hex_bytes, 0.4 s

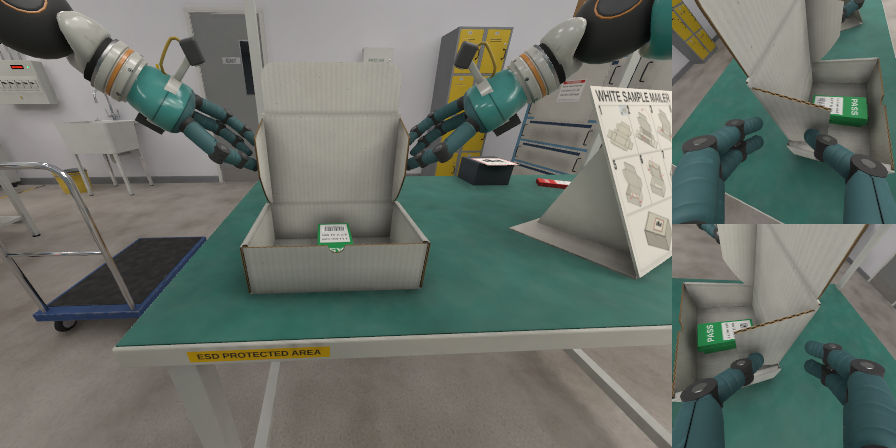R 128 68 409, -68 62 38, 24 -30 92, 44, tips 0 -31 145, 12 31 147, -12 30 147. L -139 67 395, 66 62 42, 29 30 -91, 44, tips 0 31 145, 12 -31 146, -12 -30 147. Base. Head 0 26. Camera 238, 0 43 90, 100 0 0

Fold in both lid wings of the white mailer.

95476F94681A81C7A8A4380080080080080080080080080094D8B392D8368137FAA2E80080F80C800800800800800800800800800800800
